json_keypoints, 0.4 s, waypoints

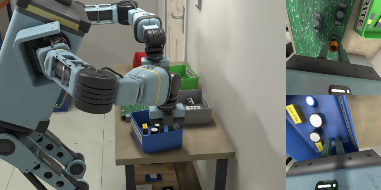R 407 -384 3, -1 -1 -100, 99 -13 -1, 15. L 452 -56 50, 0 0 -100, 99 -15 0, 28. Base. Camera 129 -1362 660, 18 88 -44, 98 -21 -2
{"right": {"points": [407.3, -383.7, 123.5, 389.2, -382.0, 3.6, 423.9, -386.6, 3.4]}, "left": {"points": [451.6, -55.7, 169.8, 475.8, -59.4, 49.9, 428.0, -52.3, 49.8]}, "base": [0.0, 0.0, 0.000]}

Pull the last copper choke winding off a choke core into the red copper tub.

{"right": {"points": [409.0, -374.6, 176.0, 383.5, -372.2, 56.1, 433.1, -378.6, 55.8]}, "left": {"points": [459.3, -4.9, 208.0, 470.1, -6.0, 88.1, 450.1, -2.9, 87.9]}, "base": [-0.4, -0.1, 0.000]}
